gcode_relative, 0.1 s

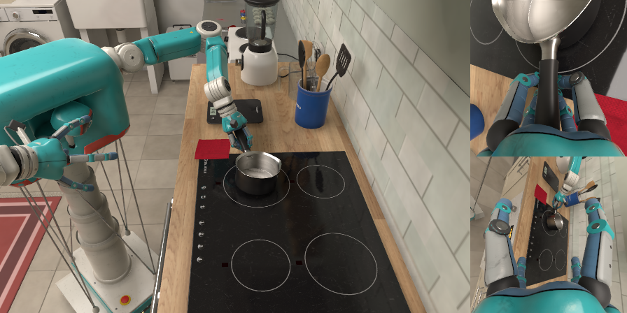R 442 -78 321, -18 85 -49, 91 33 25, 126, tips 0 -73 123, 72 0 123, 0 72 123, -72 0 123. L 446 416 45, 56 1 -83, 13 -99 7, 1, tips 0 9 118, 8 0 118, 0 -6 123, -2 0 122. Camera 1067 -278 801, -53 55 -65, 73 69 -1

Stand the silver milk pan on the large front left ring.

T2 G91 G1 X0.1 Y-1.3 Z-0.3 A1.6 B-0.4 C0.0 S0.0
T2 M100 (thumb) 0.0 6.0 3.0
T2 M100 (index) 9.0 1.0 5.5
T2 M100 (middle) 1.0 -17.0 14.5
T2 M100 (ring) -14.1 0.0 11.1
